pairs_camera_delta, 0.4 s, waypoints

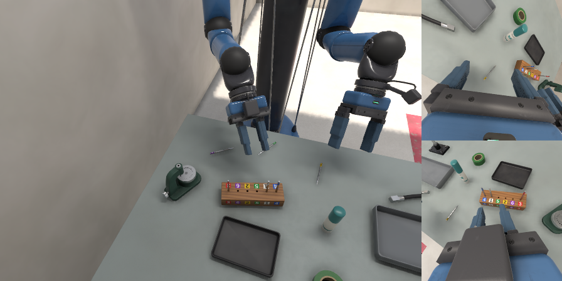R 114 19 633, 24 97 -2, -96 24 -13, 35. L 342 10 614, -19 95 25, -94 -10 -33, 94. Camera 610, -6 -64 -76

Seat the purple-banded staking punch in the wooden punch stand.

R: position x=-11 y=-37 z=+19 rotation rx=+5.4 ry=-1.3 rz=+0.8 grip=+6 | L: position x=+0 y=+1 z=-1
